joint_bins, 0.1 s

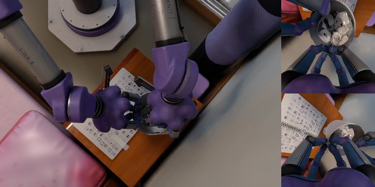R joints 51 -10 5 -164 53 135, 702 12 188, 18 48 -86, 91 24 33, 14, tips 0 -17 179, 17 1 179, 1 16 178, -16 -1 178. L joints 46 -10 25 10 -60 12, 778 102 228, 34 -8 -94, -91 21 -35, 0, tips 0 7 178, 10 -1 179, -1 -12 177, -13 -2 176. Camera 786 12 1050, -15 5 -99, 36 93 -1

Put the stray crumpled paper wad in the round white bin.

131 129 122 134 127 123 46 128 128 128 128 128 128 128 128 128 128 128 128 128 128 128 128 128 128 0 128 128 128 128 128 128 128 128 128 128 128 128
